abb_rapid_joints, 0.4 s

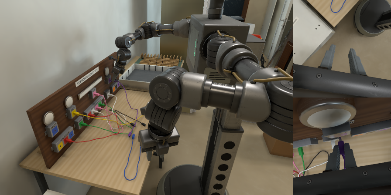R joints 81 37 -95 96 -71 -32 157, 612 -284 1014, 42 -9 -90, -20 -98 0, 12. L joints 85 98 -84 126 -79 11 49, 299 503 1101, 8 -24 -97, -94 -34 0, 32. Torso joints 886. Base. Camera 297 962 1572, 6 -87 -49, -100 -6 0
T_ROB_R: MoveAbsJ [81.3,37.3,-95.2,96.3,-70.6,-31.8,156.7], vmax, fine, tool0;
T_ROB_R: g_MoveTo 11.8;
T_ROB_L: MoveAbsJ [84.6,98.1,-83.8,125.7,-79.3,11.2,48.7], vmax, fine, tool0;
T_ROB_L: g_MoveTo 31.8;
Set_torso [886.2];
Set_base [0.0,0.0,0.0];

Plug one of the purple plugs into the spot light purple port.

T_ROB_R: MoveAbsJ [81.2,36.1,-94.8,90.2,-68.2,-30.0,151.4], vmax, fine, tool0;
T_ROB_R: g_MoveTo 0.0;
T_ROB_L: MoveAbsJ [84.6,97.6,-83.8,125.4,-79.4,11.2,48.9], vmax, fine, tool0;
